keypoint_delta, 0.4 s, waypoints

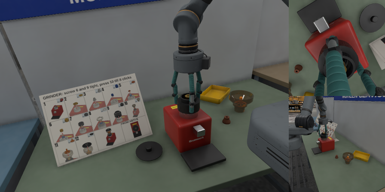R 128 351 614, -1 100 1, -86 0 -51, 82. Base. Camera 542, -5 44 90, 99 12 0

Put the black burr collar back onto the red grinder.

R502502498489500500507500506 B500500500
